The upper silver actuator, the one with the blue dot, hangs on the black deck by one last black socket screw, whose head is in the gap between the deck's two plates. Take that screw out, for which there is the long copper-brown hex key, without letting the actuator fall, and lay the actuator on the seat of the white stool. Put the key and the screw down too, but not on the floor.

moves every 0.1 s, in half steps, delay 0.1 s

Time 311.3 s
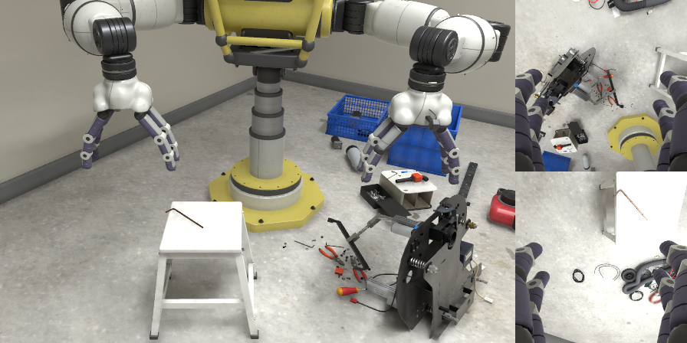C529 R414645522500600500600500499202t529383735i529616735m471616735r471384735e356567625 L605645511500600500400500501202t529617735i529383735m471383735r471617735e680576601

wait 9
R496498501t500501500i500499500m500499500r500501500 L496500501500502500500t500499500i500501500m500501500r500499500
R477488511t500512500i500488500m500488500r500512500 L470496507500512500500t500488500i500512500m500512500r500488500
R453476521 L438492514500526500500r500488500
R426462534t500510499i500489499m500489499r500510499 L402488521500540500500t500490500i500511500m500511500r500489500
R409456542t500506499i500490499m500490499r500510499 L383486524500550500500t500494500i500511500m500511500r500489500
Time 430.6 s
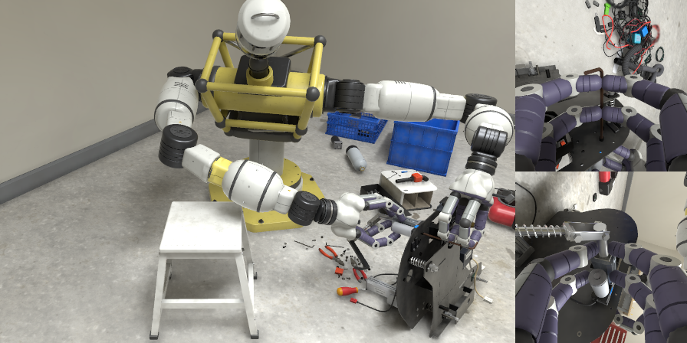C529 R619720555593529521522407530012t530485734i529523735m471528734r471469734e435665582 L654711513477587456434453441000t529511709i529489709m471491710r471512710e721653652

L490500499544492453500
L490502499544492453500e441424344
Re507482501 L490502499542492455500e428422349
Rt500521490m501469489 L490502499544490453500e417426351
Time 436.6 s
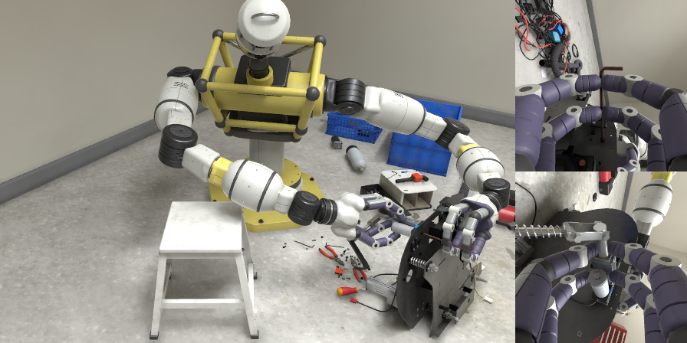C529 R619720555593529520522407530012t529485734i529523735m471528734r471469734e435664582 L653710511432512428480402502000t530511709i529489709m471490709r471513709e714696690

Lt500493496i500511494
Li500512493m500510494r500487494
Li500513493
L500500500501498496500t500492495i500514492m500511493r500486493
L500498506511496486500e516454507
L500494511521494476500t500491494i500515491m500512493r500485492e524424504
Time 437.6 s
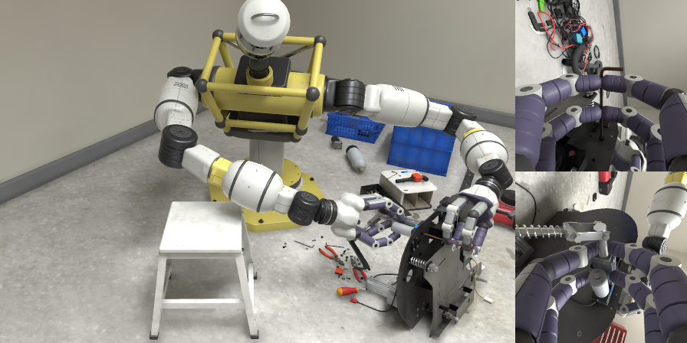C529 R619720555593529520522407530012t529485734i529523735m471528734r471469734e435665582 L654710512441537429464408483000t530511709i529489709m471490710r471512710e720679689

L492496503545494455500e516416414
L490498501550492451500t500490494i500517490m500515490r500483490e509416381
L490498499550492451500t500489493i500518489m500516489r500482489
L490498499550492451500
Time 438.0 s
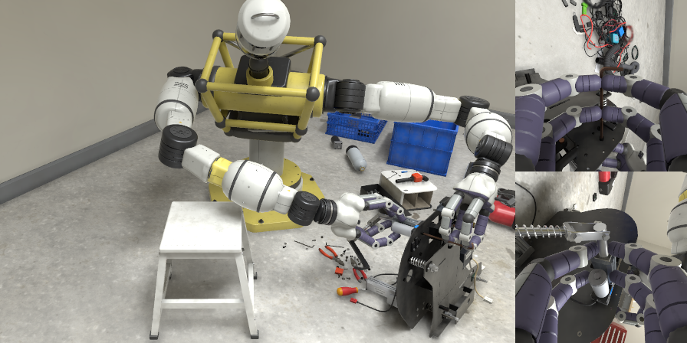C529 R619720555593529520522407530012t529485734i529523735m471528734r471469734e435665582 L654710513460571442443431456000t530511709i529489709m471490710r471512710e723663674

L490500499547492453500t500489492i500519488m500517489r500481489
L490500499547492453500
L490502499545492455500t500488492i500521487m500519488r500480488
Re507484499 L490502499544492453500e438424342
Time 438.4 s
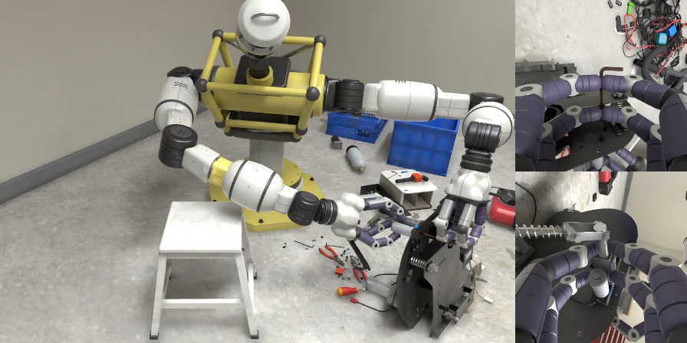C529 R619720555593529521522407530012t529485734i529523735m471528734r471469734e435665582 L654711513491595471431473433000t530511709i529489709m471490710r471512710e716646637

L492502500544492453500t500487491i500522486m500520487r500479487e427422347
L492502500542492452500
L492504500542492452500
L492504500544492453500
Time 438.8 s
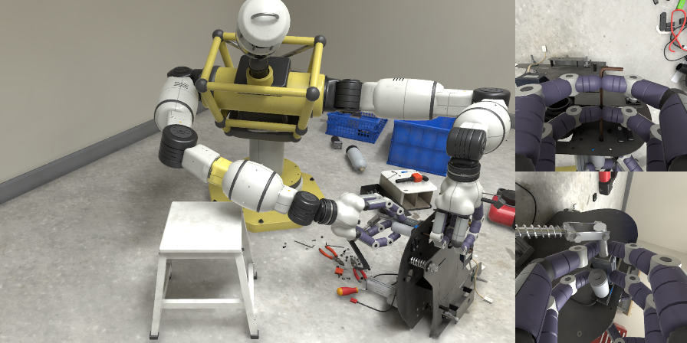C529 R619720555593529520522407530012t529485734i529523735m471528734r471469734e435665582 L655711513520598500433514427000t530511709i529489710m471490709r471512710e701633608

L492506500545492452500
L492506500542494452500e380468377
L490506501535496459500e387456401
L493504501524498468500m500521486r500478486e407448432
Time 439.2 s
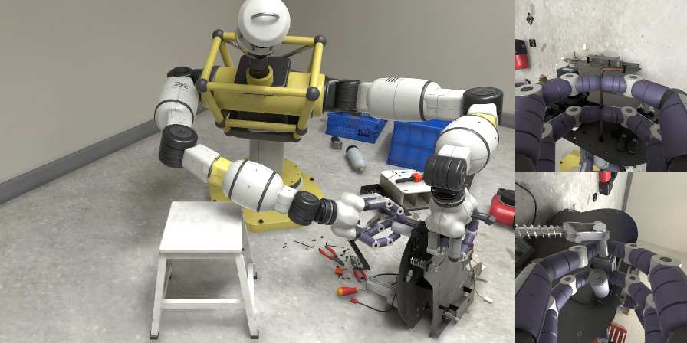C529 R619720555593529520522407530012t529485734i529523735m471528734r471469734e435665582 L655711514542586528445549432000t530511710i529489710m471490709r471512709e684628589

L496502504511500480500
L497500506
hold
L497502506i500523485m500522486r500477486
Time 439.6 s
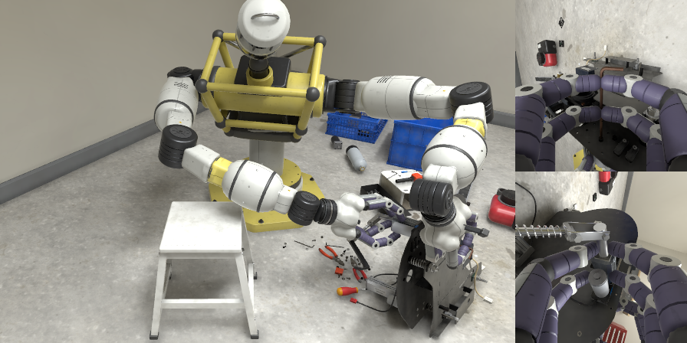C529 R619720555593529520522407530012t529485734i529523735m471528734r471469734e435665582 L655710514552575539454564438000t530511709i529489710m471490709r471512709e671622579

Lt500491494i500515491m500515491r500485491
L497502506501502496500t500498499i500504498m500504498r500496498e494490500
L497502506503500494500t500502500i500499500m500499500r500501500e486490491
Lt500504500i500496500m500497500r500504500e489490494
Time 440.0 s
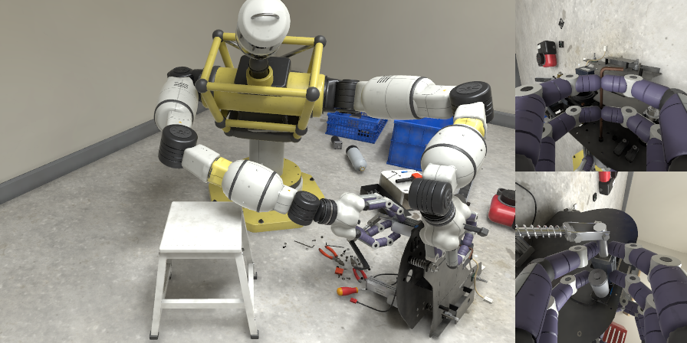C529 R619720555593529520522407530012t529485734i529523735m471528734r471469734e435664583 L655710514553575540455565439000t530511710i529489710m471489709r471512710e670620579

Lt500507500i500493500m500492500r500507500
Lt500507501i500492501m500491501
Lr500504501
Lm500497501r500502501
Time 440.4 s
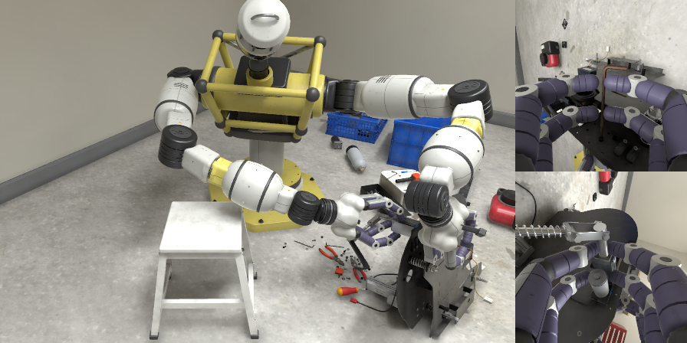C529 R619720555593529520522407530012t529485734i529523735m471528734r471469734e435665582 L655710515554574540456566439012t530519710i529482710m471481710r471519710e670620578

L503504500494502506500i500499500
L507508501480504520500
L510508504467508532500
L510504504460508540500
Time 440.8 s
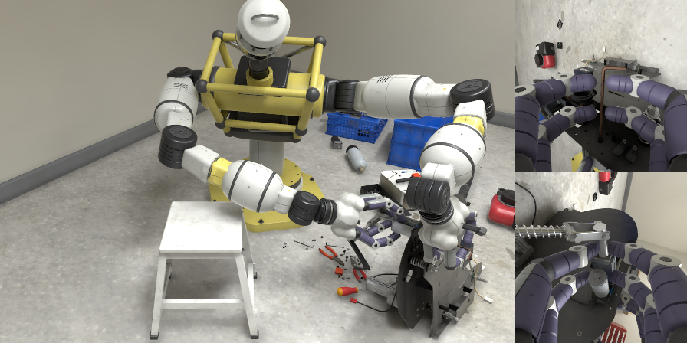C529 R619720555594529520522407530012t529485734i529523735m471528734r471469734e435665582 L655711514551578535452560436014t530520711i529480711m471480710r471520710e674620582

L506500503458508542500
R500498500 L507500501459508544500
L506500503459508544500e604550633
L506500503460508542500
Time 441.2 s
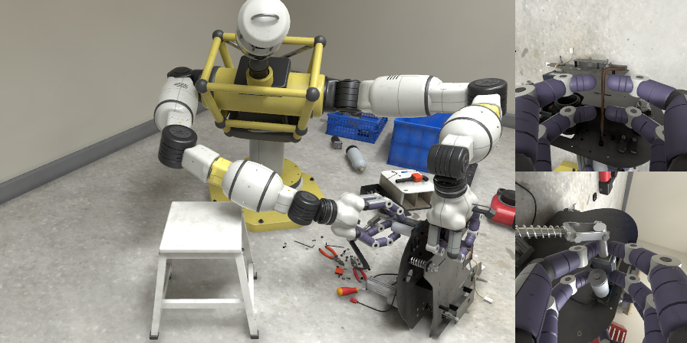C529 R619720555593529520522407530012t529485734i529523735m471528734r471469734e435665582 L656713513526596504434521428014t530520711i529480711m471480710r471520710e702628611

R499498499 L501500504460508542500
L503504503460510542500
L503502503459510541500
L503500503458508542500
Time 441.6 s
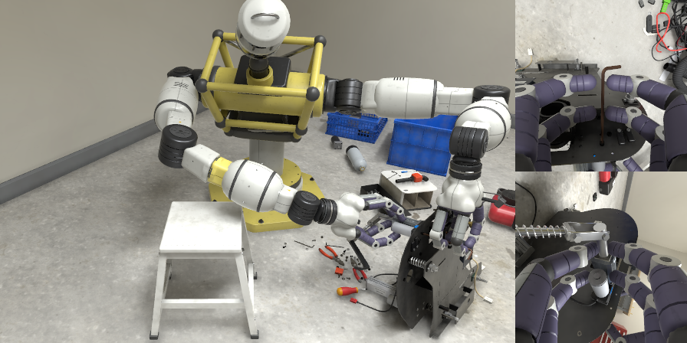C529 R619720555593529520523407530012t529485734i529523735m471528734r471469734e435665582 L655713512499597476429482432014t530520711i529480711m471480710r471520710e716644637

L501502504458508545500
L504502504456510547500e530582651
L504502504453512547500
L507502504449512551500
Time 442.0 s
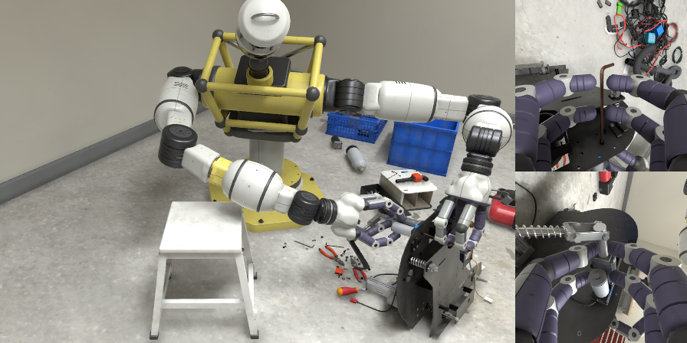C529 R619720555593529520523407530012t529485734i529523735m471528734r471469734e435665582 L653713512471583452435446446014t530520711i529480711m471480710r471520710e722660664

L508502506448510552500
L508502503450508549500e487592609
L507502501456508544500e482596578
L506504500460508540500e477596551
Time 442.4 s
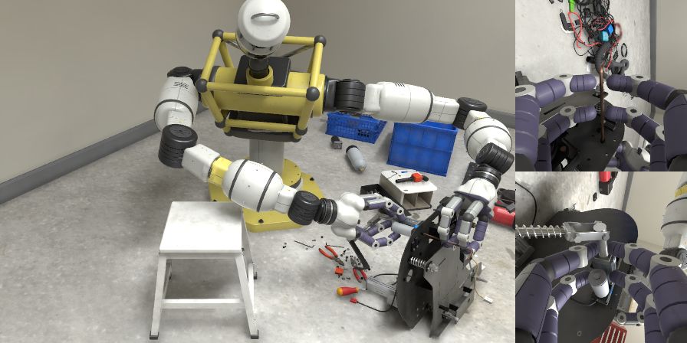C529 R619720555593529520523407530012t529485734i529523735m471528734r471469734e435664582 L653711511445549432455414474014t530520711i529480711m471480710r471520710e720676685

L503504500463506537500e475594534
L506504500466504534500e470596521
L503504500475504525500
hold
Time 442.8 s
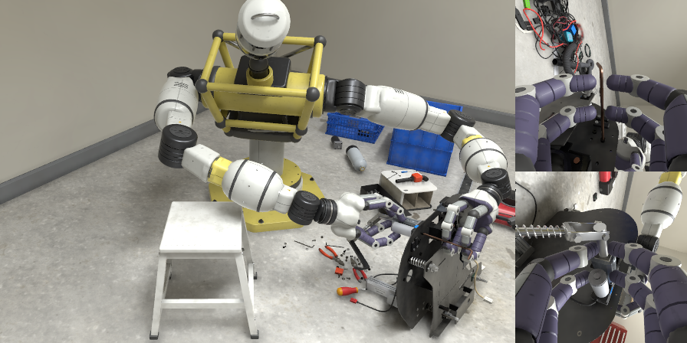C529 R619720555593529520523407530012t529485734i529523735m471528734r471469734e435664582 L653710511434518427476403498014t530520711i529480711m471480710r471520710e715694690

hold
hold
L500502500501500501500
hold
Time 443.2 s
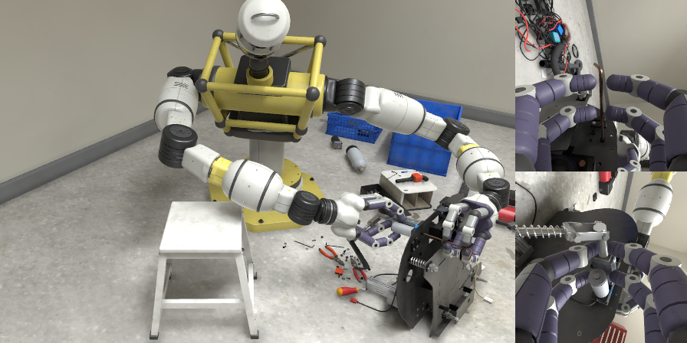C529 R619720555593529520522407530012t529485734i529523735m471528734r471469734e435665582 L653710511433513427480402502014t530520711i529480711m471480710r471520710e714696690

hold
Lt500495500i500505500m500505500r500495500
hold
Lt500495500i500505500m500505500r500495500
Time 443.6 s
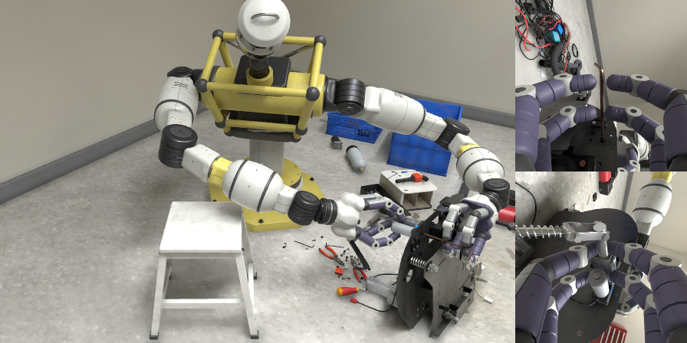C529 R619720555593529520522407530012t529485734i529523735m471528734r471469734e435665582 L653710511432512427480402502012t530519711i529481711m471481711r471519711e714697690

Lt500496500i500505500m500505500r500495500
Lt500496500i500505500m500505500r500495500
Lt500496500i500501500m500505500r500500499
Lt500499499i500504498m500503499r500496498
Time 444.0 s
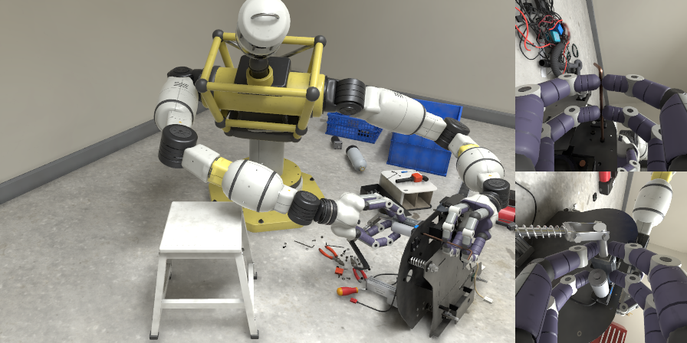C529 R619720555593529520522407530012t529485734i529523735m471528734r471469734e435665582 L653710511432512427480402502000t530512711i529486712m471488711r471514712e714697690

Lt500494495i500514492m500511493r500486492
Lt500492494i500516490m500513491r500483491
Lt500493495i500513492m500511493r500486492
Li500513492
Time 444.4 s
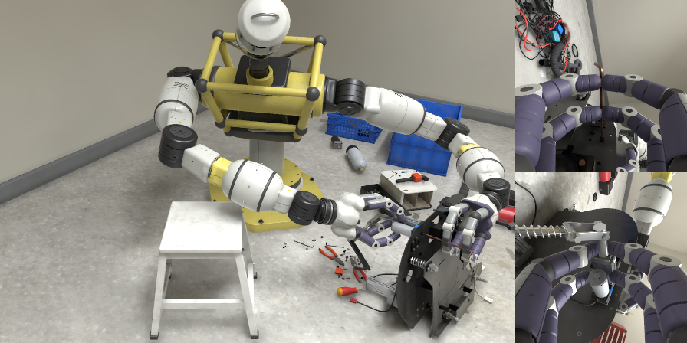C529 R619720555593529520522407530012t529485734i529523735m471528734r471469734e435665582 L653710511432512428481402501000t530511710i529489710m471490709r471512710e714696690

L501500501504498493500i500514492m500512493r500486493
L501496507514496483500t500492494i500515491m500513492r500485492e518446507
L500490508524494473500e527414501
L497492508530494468500t500491494i500516490m500514491r500484491e528402489
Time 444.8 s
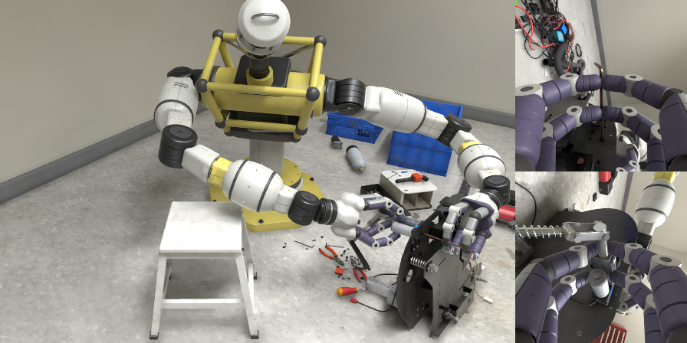C529 R619720555593529520522407530012t529485734i529523735m471528734r471469734e435665582 L653710512435521427475403494000t530511710i529489710m471490710r471512710e717687691

L493492504533496465500e524412470
L492496503535496465500t500490493i500516490m500516489r500483489e518426453
L492496503541494459500e517418429
L490498501547492453500t500489493i500517489m500517488r500482489e514414404
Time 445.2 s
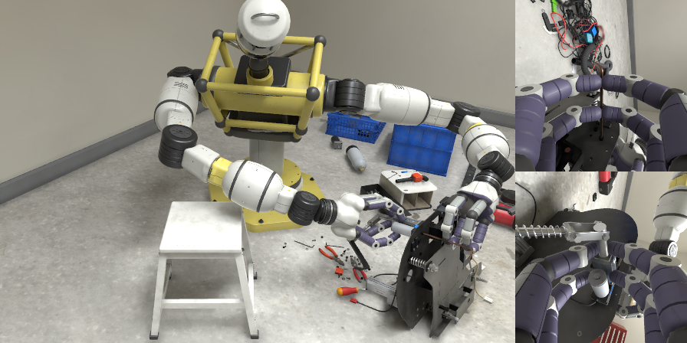C529 R619720555593529520522407530012t529485734i529523735m471528734r471469734e435665582 L654710512447551433455416471000t530511710i529489710m471490710r471512710e722670683

L492498500550492451500
L492498500551492452500i500519488m500518487r500480487
L492500500548490452500t500488492m500519487
L490500499548492452500i500520488r500479487
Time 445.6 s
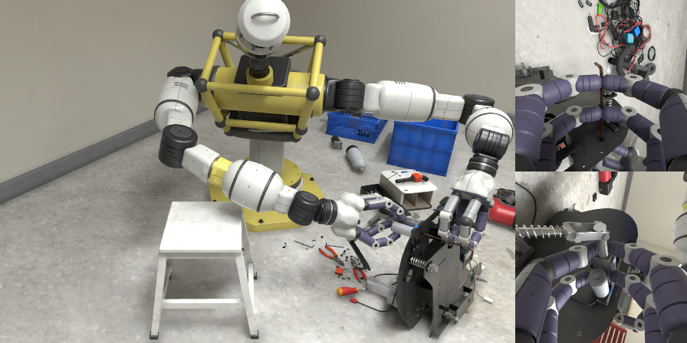C529 R619720555593529520522407530012t529485734i529523735m471528734r471469734e435665583 L654711513472583453436447444000t530511710i529489710m471490710r471512710e721655657

L490500499545492452500i500521487m500520486
L490502499545492452500t500487491i500521486r500478486
L492502500544492453500t500486491i500522486m500521485r500477486e437426346
L493502499542492455500
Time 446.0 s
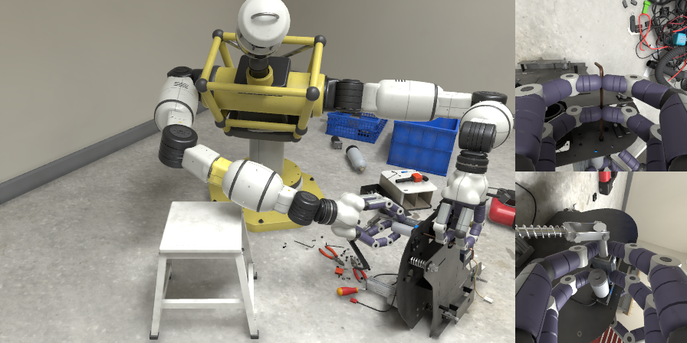C529 R619720555593529520522407530012t529485734i529523735m471528734r471469734e435665583 L655711513501598480431487429000t530511710i529489710m471490710r471512710e712641626

L492502500542494455500t500486490i500523485m500522485r500476485
L493504499542494455500e404444361
L493504499544492453500
L493504499544492451500
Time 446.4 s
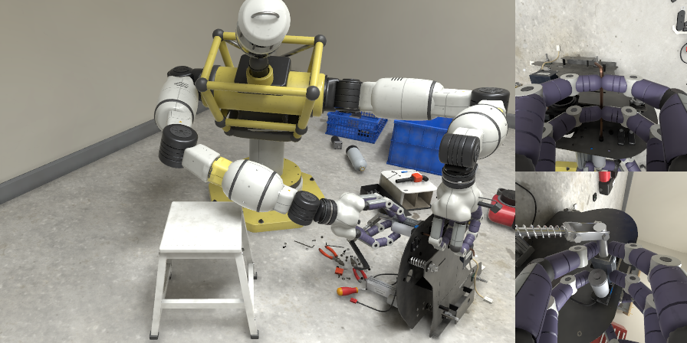C529 R619720555593529520522407530012t529485734i529523735m471528734r471469734e435665583 L655711514525597507435522427000t530511710i529489710m471490710r471512710e699632606

L492504500541494453500e381472381
L493504501533496462500e394458411
L494502503520498472500e421450446
R500498500
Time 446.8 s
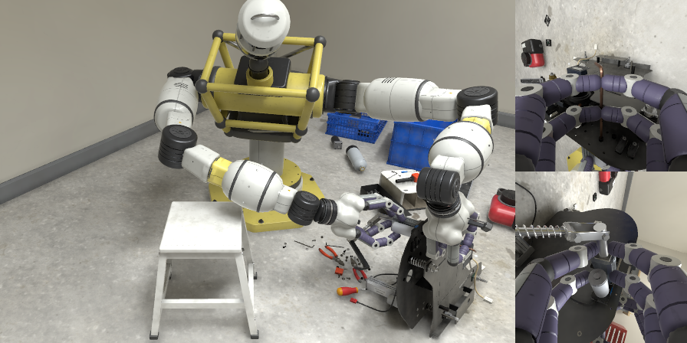C529 R619720555594529520522407530012t529485734i529523735m471528734r471469734e435665582 L655711514549578538452561437000t530511710i529489710m471489709r471512710e673623580

hold
hold
hold
L497502506501502496500t500493495i500512493m500512493r500487493
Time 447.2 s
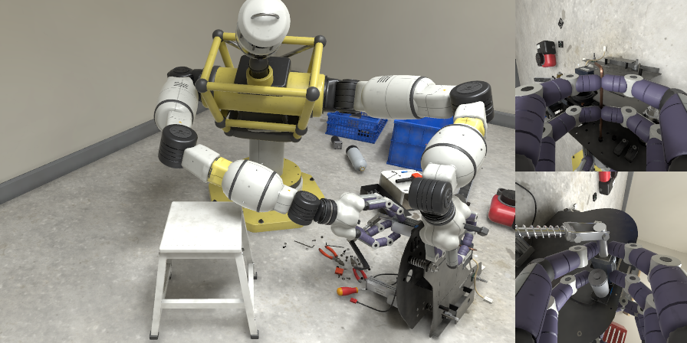C529 R619720555593529520522407530012t529485734i529523735m471528734r471469734e435665582 L655710514552576538454563438000t530511710i529489710m471490710r471512710e672621580

L499502504503500494500t500500501i500501500m500501500r500499500e487492493
L499504504503500494500t500502500i500498500m500498500r500502500e487492493
R499498499 Lt500504500i500496500m500496500r500504500e493494496
Lt500508500i500491500m500491500r500509500
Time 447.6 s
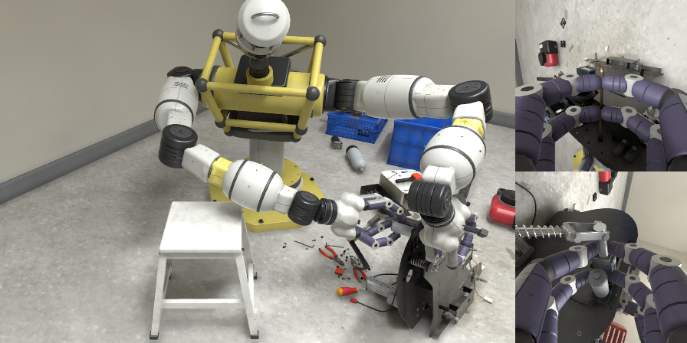C529 R619720555593529520522407530012t529485734i529523735m471528734r471468734e435665583 L655710514553574540456565438000t530512711i529489711m471489710r471512710e670621578

hold
Lm500495501r500504501
Lm500498501
L503502503492502508500
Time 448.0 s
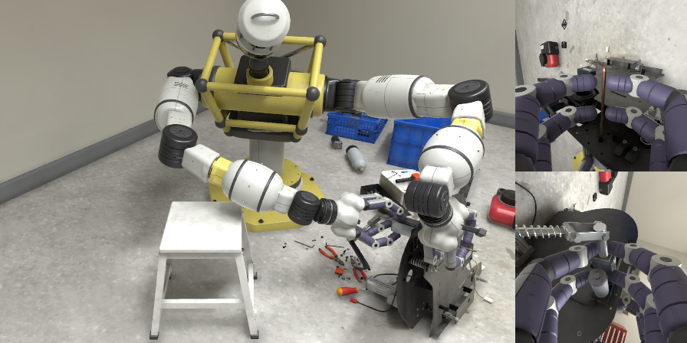C529 R619720555593529520522407530012t529485734i529523735m471528734r471469734e435665582 L655711515555574540456565439014t530520711i529480711m471481710r471520710e670620579

L507508504477506523500
Rt500520491m500468488 L511506503466508534500
L508504503460508540500
R500500500 L504500501459508544500
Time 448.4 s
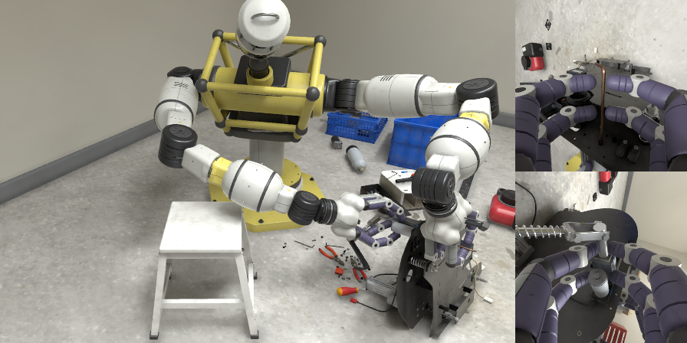C529 R619720555593529520522407530012t529485734i529523735m471528734r471468734e435665582 L656712515546584527446551433014t530520711i529480711m471480710r471520711e681621588

L504498501458508545500
L504498501459508544500e603552634
L504500504460508542500
R499498499 L503500503460508542500
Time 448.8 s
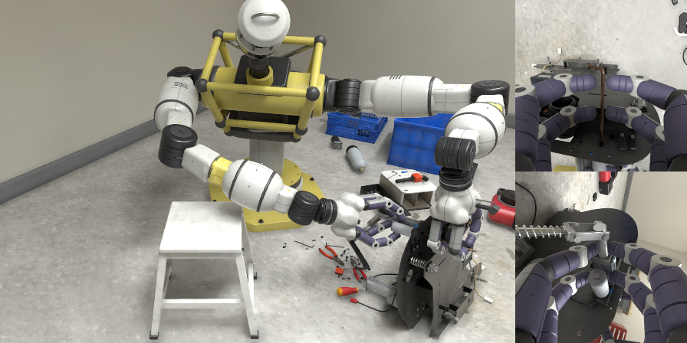C529 R619720555593529520522407530012t529485734i529523735m471528734r471469734e435665582 L655713513518598495432509428014t530520711i529480711m471480711r471520711e707632619

L504502501459508541500
L503502503459510541500
L503500503459510544500
L503500503458510545500
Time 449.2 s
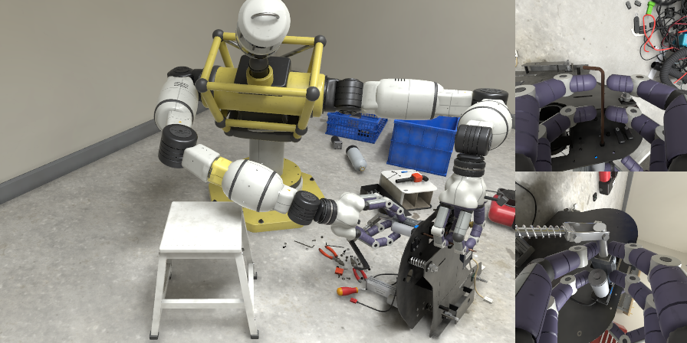C529 R619720555593529520523407530012t529485734i529523735m471528734r471469734e435664582 L654713512491594468430471435014t530520711i529480711m471480711r471520711e719649645

L504502504456510547500e527582651
L506502506452510548500
L507500504449510551500
L506500503449510551500
